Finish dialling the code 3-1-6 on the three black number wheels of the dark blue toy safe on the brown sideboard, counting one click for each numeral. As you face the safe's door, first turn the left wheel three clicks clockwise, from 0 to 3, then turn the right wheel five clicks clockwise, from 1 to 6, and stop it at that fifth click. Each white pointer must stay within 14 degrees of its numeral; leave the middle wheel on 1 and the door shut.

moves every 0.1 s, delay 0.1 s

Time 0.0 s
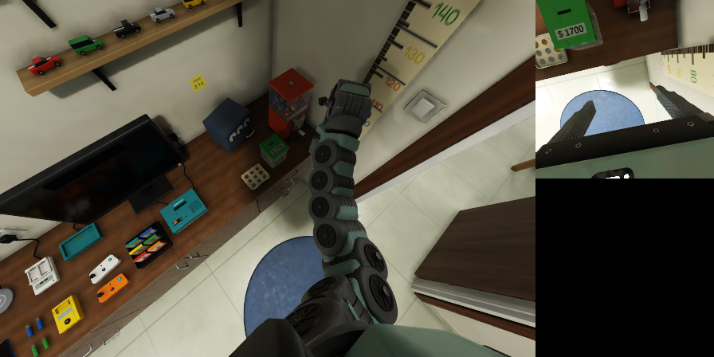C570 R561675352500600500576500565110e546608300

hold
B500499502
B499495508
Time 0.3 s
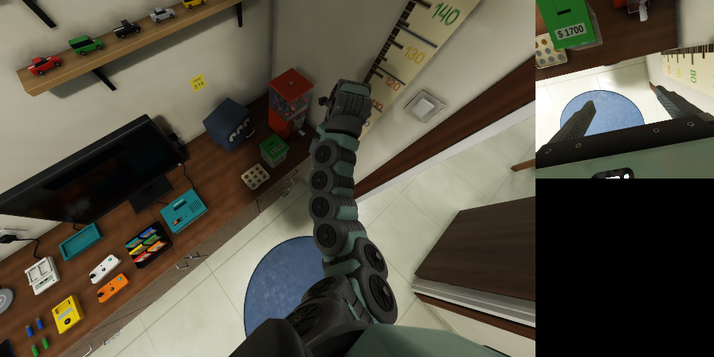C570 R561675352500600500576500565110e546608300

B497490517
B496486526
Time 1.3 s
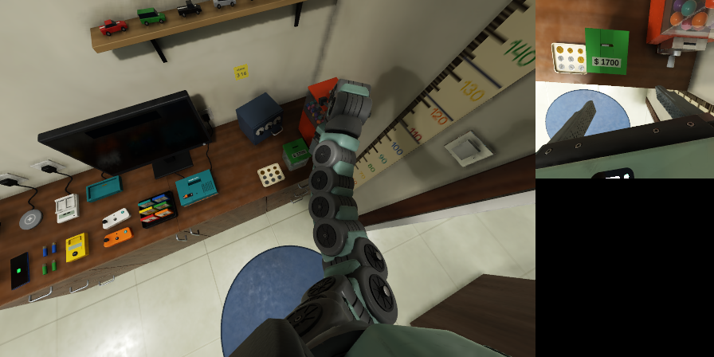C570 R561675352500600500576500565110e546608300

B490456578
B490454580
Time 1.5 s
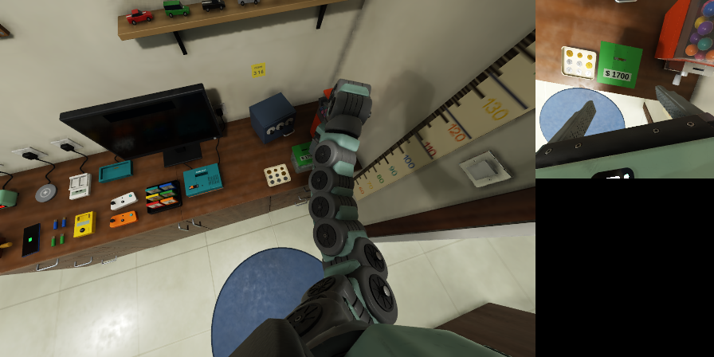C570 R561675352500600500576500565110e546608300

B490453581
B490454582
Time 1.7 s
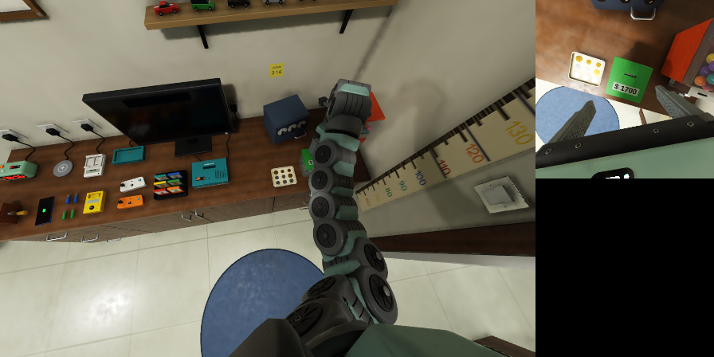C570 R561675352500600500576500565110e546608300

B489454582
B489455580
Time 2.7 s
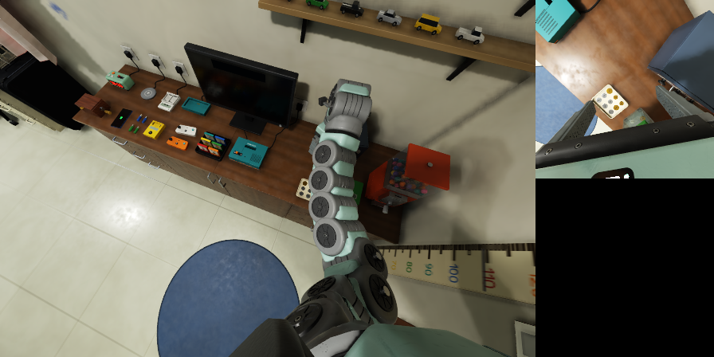C570 R561675352500600500576500565110e546608300

B495482531
B496487523
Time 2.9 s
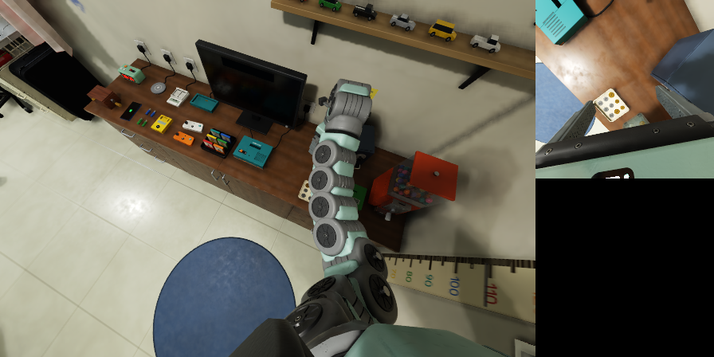C570 R561675352500600500576500565110e546608300

B498492515
hold
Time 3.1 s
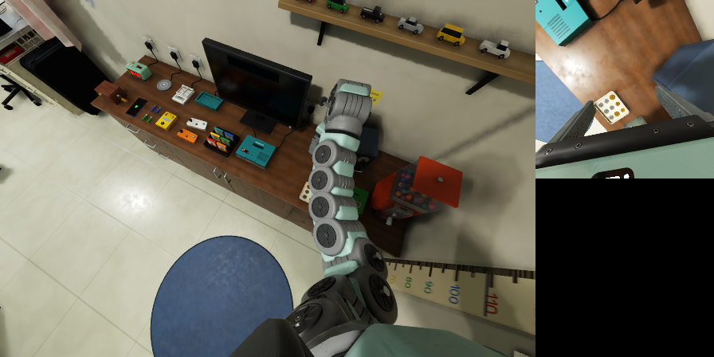C570 R561675352500600500576500565110e546608300

hold
hold
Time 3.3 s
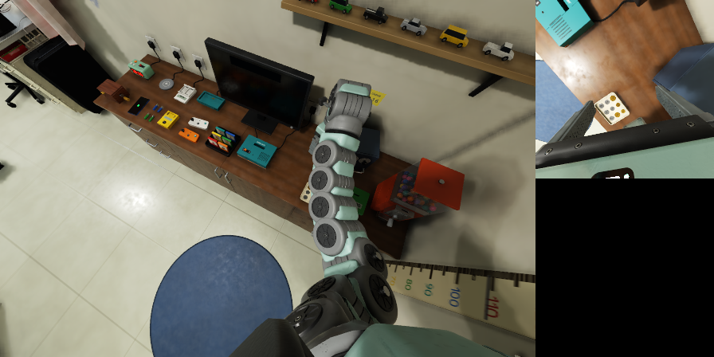C570 R561675352500600500576500565110e546608300

R498502502501501496460e483505500 B500500501
R497505503502502491460e466510500
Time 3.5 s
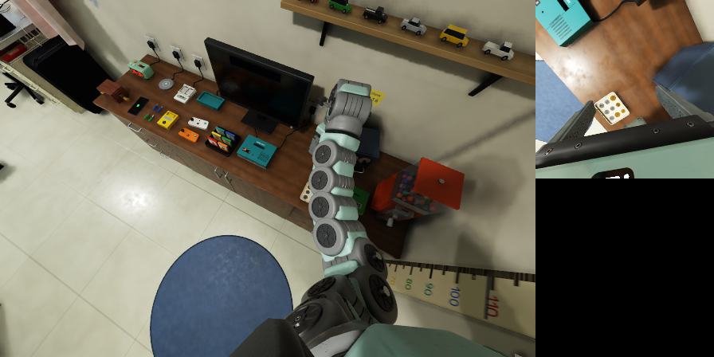C570 R561675352502600500576498564110e543609301

R495506503503503487460e452514499
R500505502504504484500e447516497
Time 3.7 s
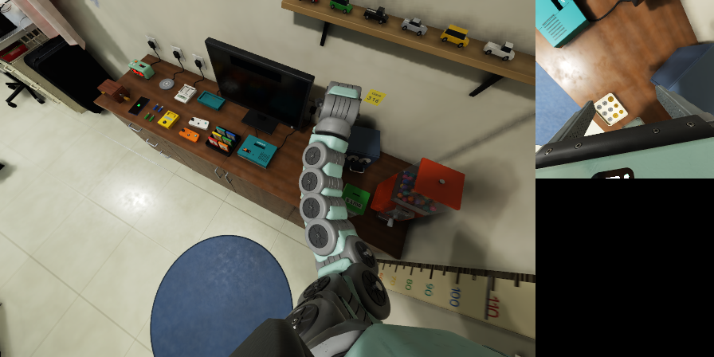C570 R560676353510599503577490563110e535611300

R500505501504504482500e445519495
R504502501505504481500e449520494
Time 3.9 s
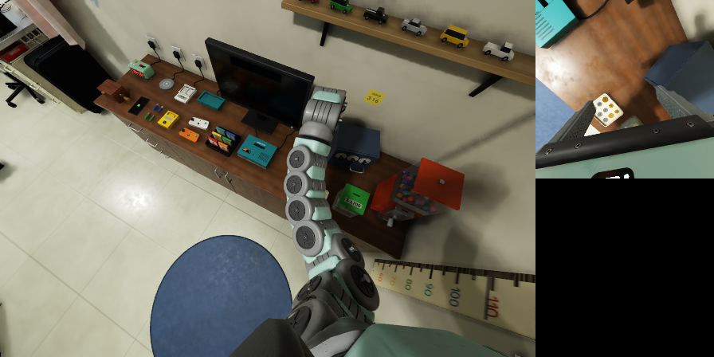C570 R560678353522597505577479560110e524615300

R506500498505503481500e452523493
R509497497506503481460
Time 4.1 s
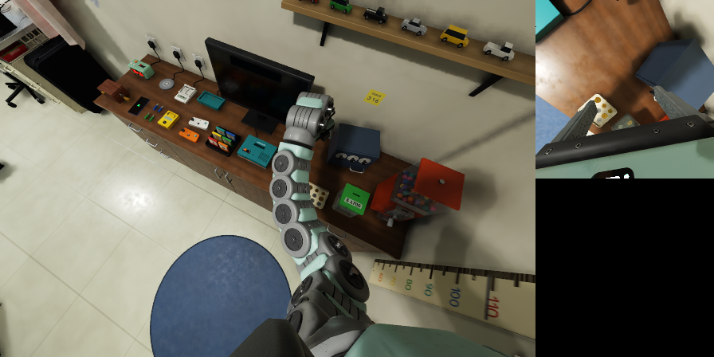C570 R561678353534594508575468557095e514620298

R510495497506503481460
R512494495506503482460
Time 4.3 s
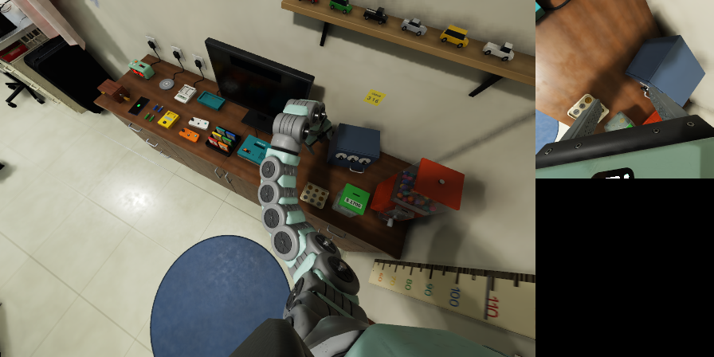C570 R563677352546588511572456554077e507624295

R513491496506503482463
R514490495506503481500
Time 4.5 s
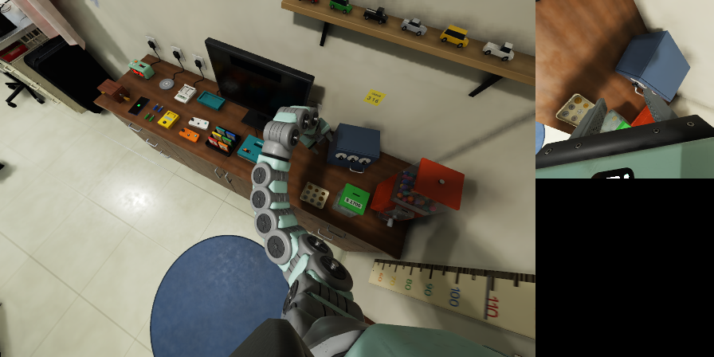C570 R565676351556582513567446550059e502628293

R516489494507502481500
R516489493507502482500
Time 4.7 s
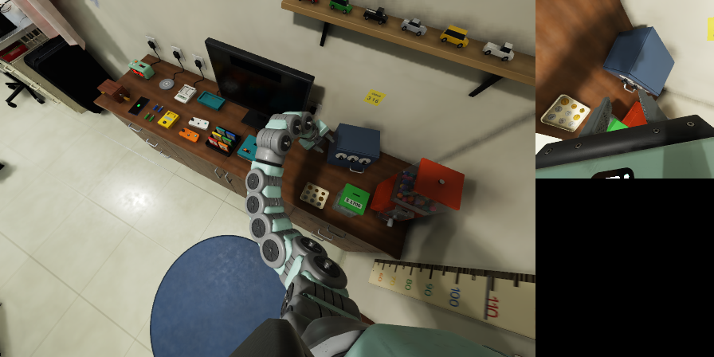C570 R569673350567573516560435547041e498633289

R517487493508502483500
R516486494508501483500
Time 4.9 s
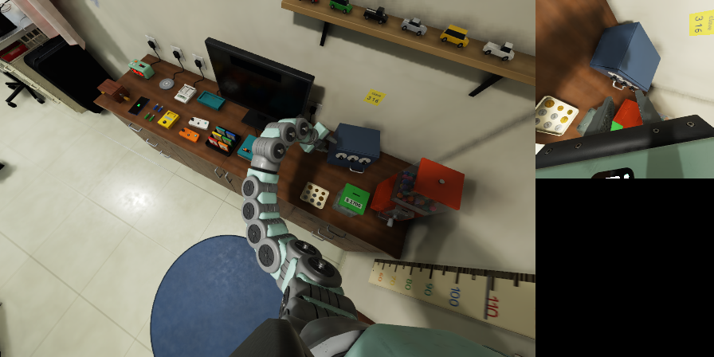C570 R572671349575563519552426542040e495638286

R516487493508501483500
R516488493508501483500
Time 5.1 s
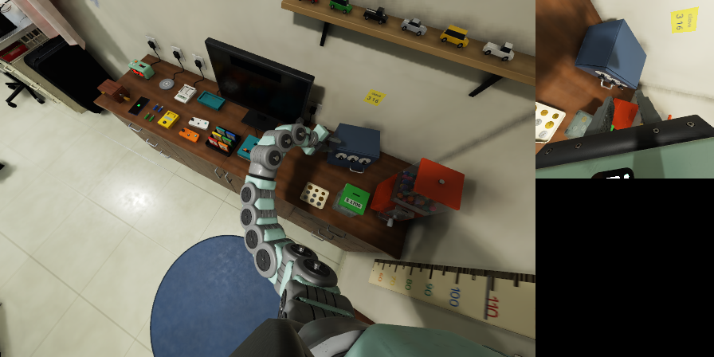C570 R576668347582553521543418537040e494643282

R514487495509500483500
R512488495509500483500
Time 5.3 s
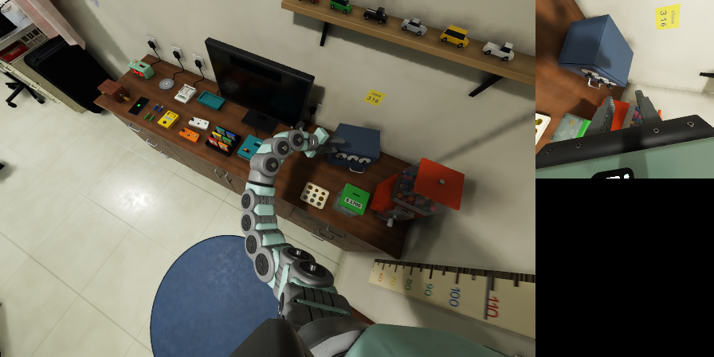C570 R579665346588541524533411531040e495649278

R510490496510500484500
R508490497510499484500
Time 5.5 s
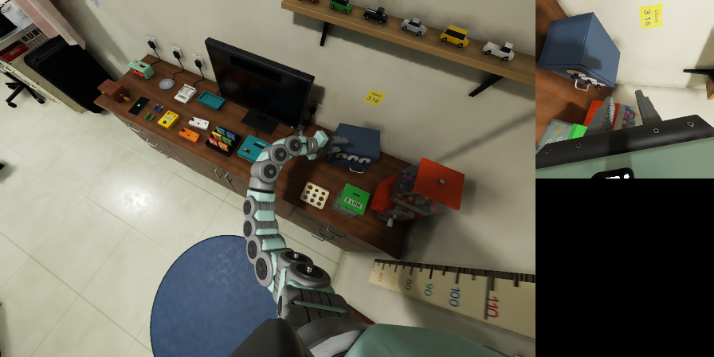C570 R581663345592529526523406525040e496655275

R505492499510498484500
R502493500510499485500
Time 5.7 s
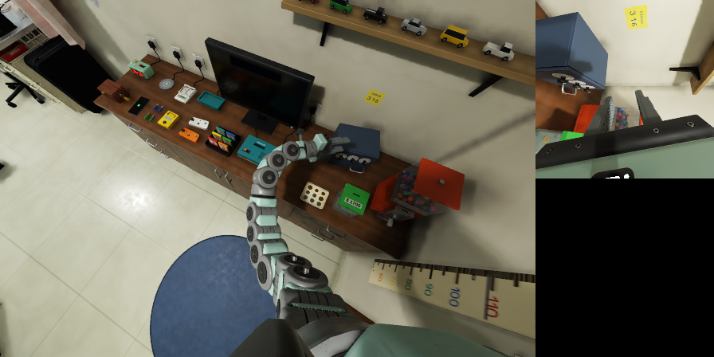C570 R582661345594516529511402518040e499661271

R499496502510499486500
R496498503509499488500
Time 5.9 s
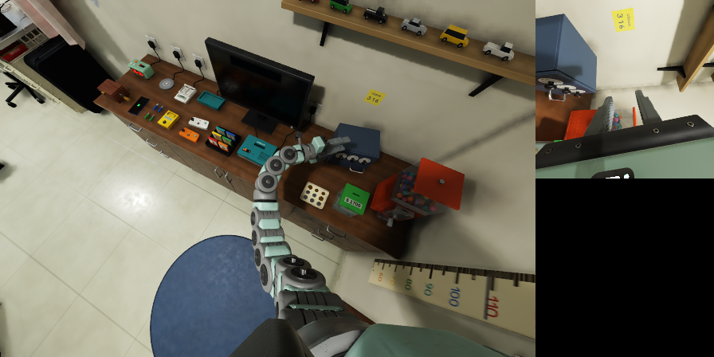C570 R582660345595504531501401511040e502665269

R495502503507499490500
R495500503505499493500
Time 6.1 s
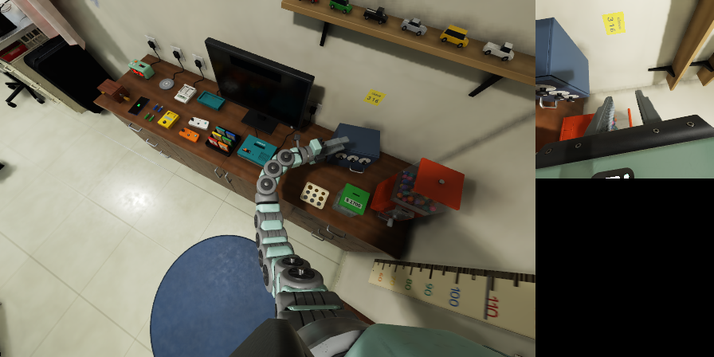C570 R581660346595495531494400505040e504669268

R497501502503499496500
hold
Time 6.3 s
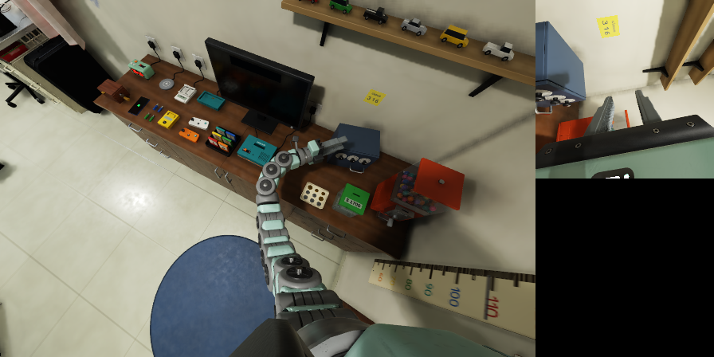C570 R580661346594491532490401503040e505670268

hold
hold
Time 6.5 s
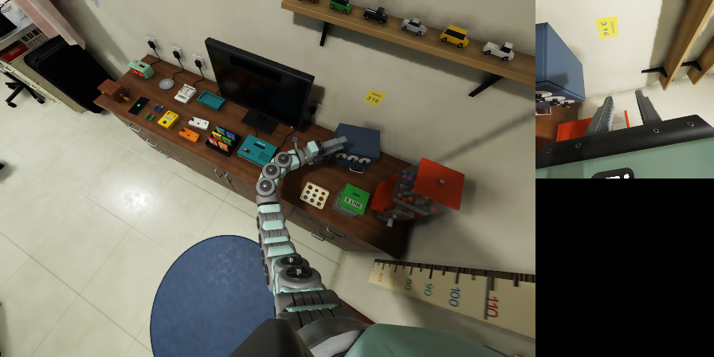C570 R580661346594491532490401503040e505670268

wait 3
R501500500
hold
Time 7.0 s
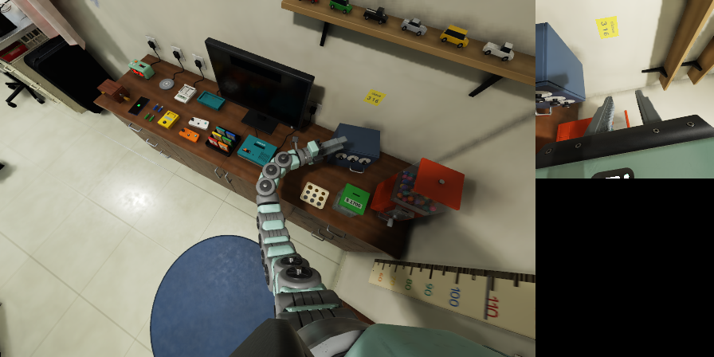C570 R580661346594491532490401503040e505670268

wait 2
R500501500
R500505500e498505500
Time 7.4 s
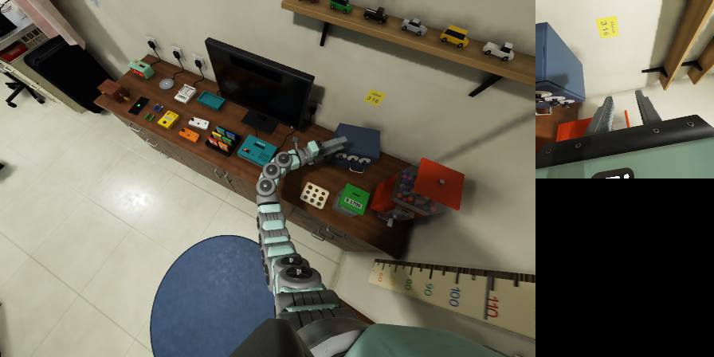C570 R580661346594491532490401503040e505670268

R500510500e498511500
R500516500e499517500
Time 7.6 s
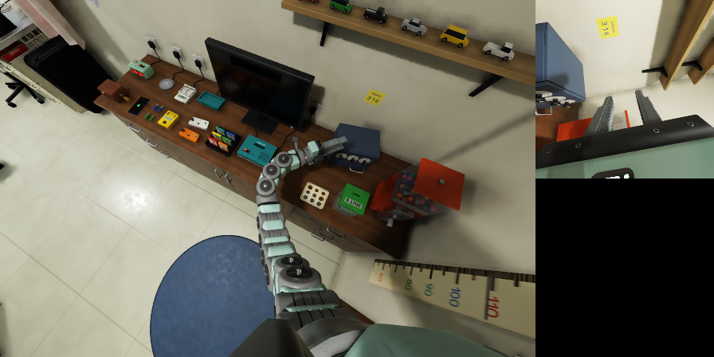C570 R580661346594491532490401503040e505671268

R500520500e500520499
R500525500e501522499
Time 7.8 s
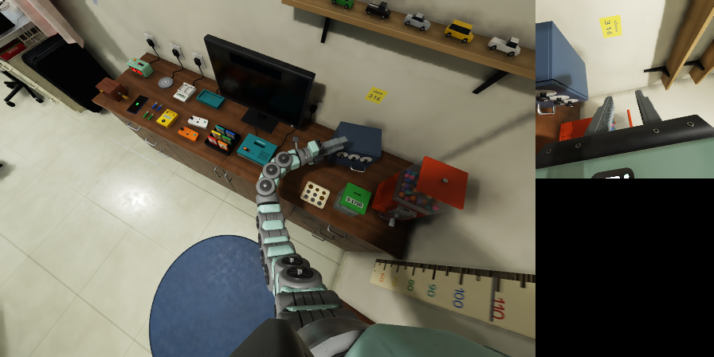C570 R580661346594491532490401503040e505671268

R500527500e501522499
R500523500e500521500
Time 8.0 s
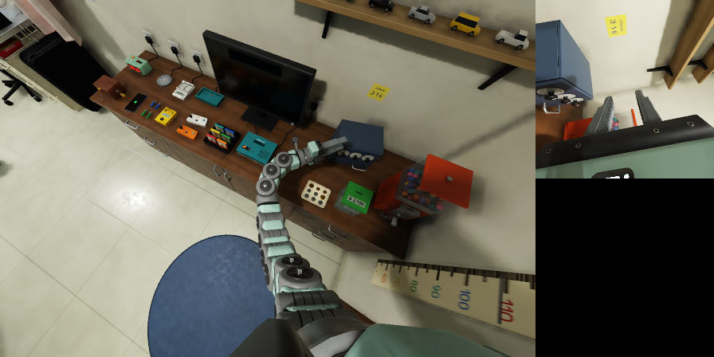C570 R580662346594491532490401503040e505671268

R500520500e499520500
R500520500e500520500
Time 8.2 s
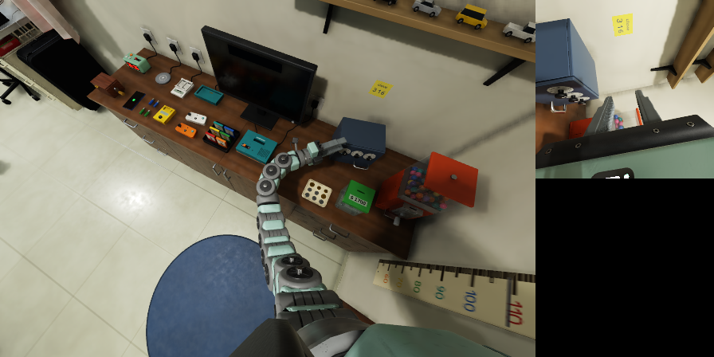C570 R580662346594491532490401503040e505671268

R500520500e500520500
R500519500e500520500
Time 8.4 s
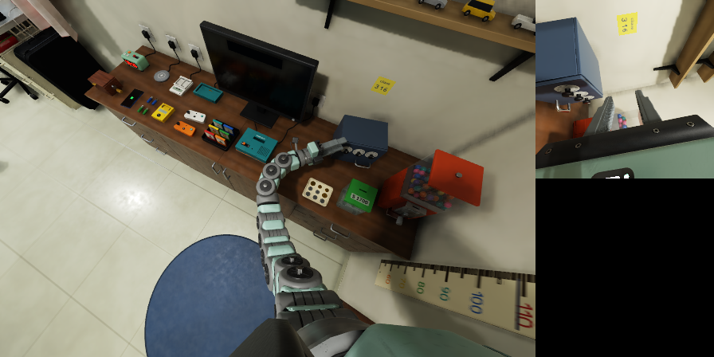C570 R580662346594491532490401503040e505671268

R500520500e500521500
R500522500e500522500
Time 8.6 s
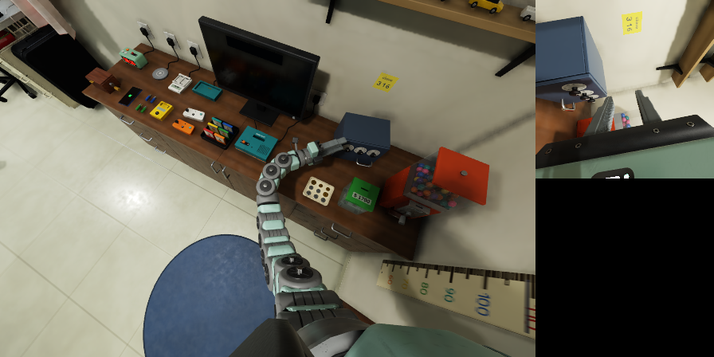C570 R580662346594491532490401503040e505671268

R500522500e500522500
R500520500e500521500
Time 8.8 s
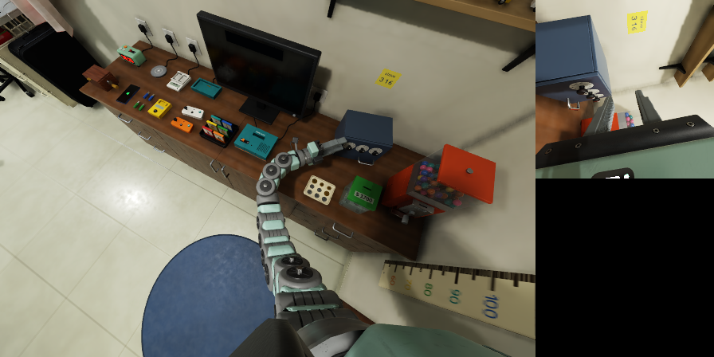C570 R580662346594491532490401503040e505671268

R500520500e500521500
R500522500e500521500
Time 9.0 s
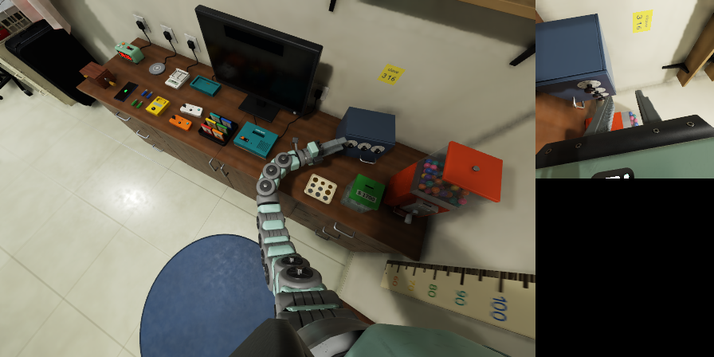C570 R580662346594491532490401503040e505671268

R500522500e500521500
R500519500e500520500
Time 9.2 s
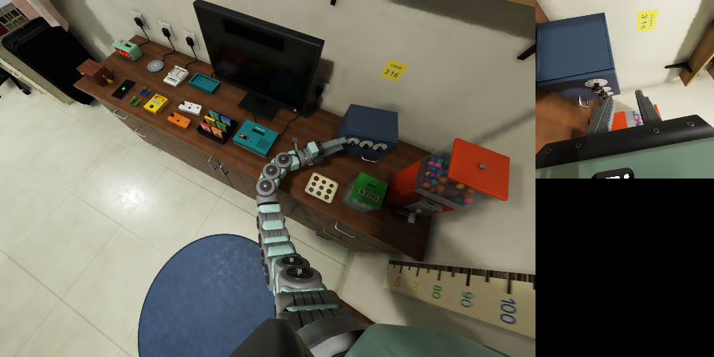C570 R580662346594491532490401503040e505671268

R500519500e500520500
R500520500e500520500
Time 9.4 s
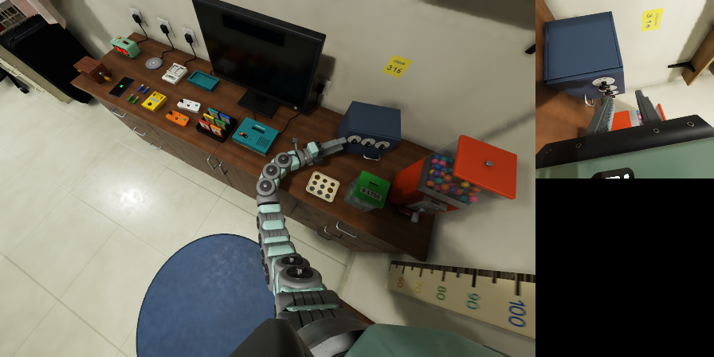C570 R580662346594491532490401503040e505671268

R500520500e500520500
R500517500e499519500
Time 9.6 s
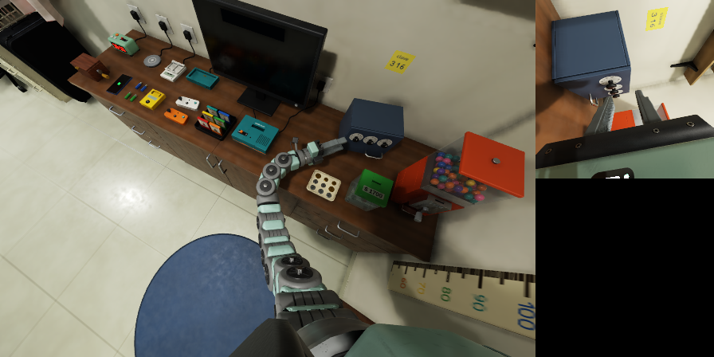C570 R580662346594491532490401503040e505671268

R500513500e499518500
R500508500e499512500
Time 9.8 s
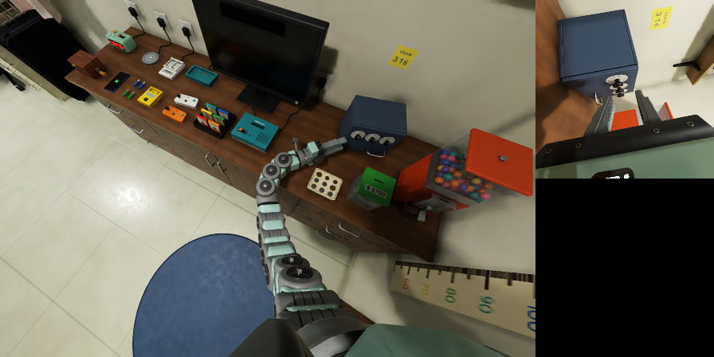C570 R580661346594491532490401503040e505671268

hold
hold
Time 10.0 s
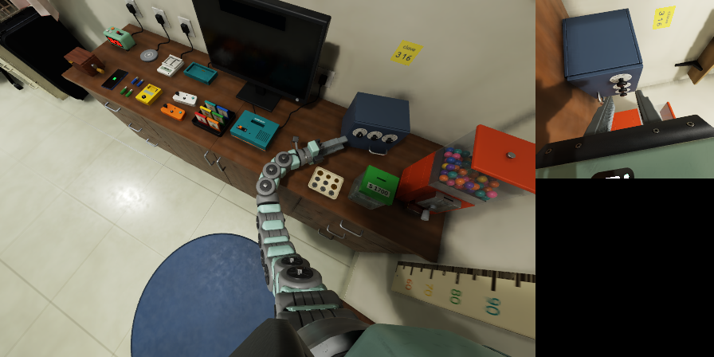C570 R580660346594491532490401503040e504670268

hold
hold
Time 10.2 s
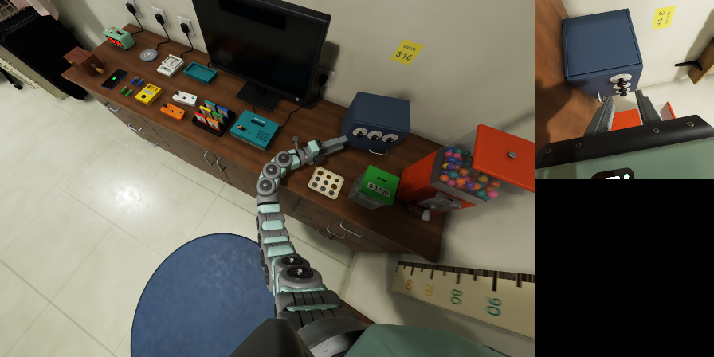C570 R580660346594491532490401503040e505670268

hold
R512501506500499499500
R524501511499499498500
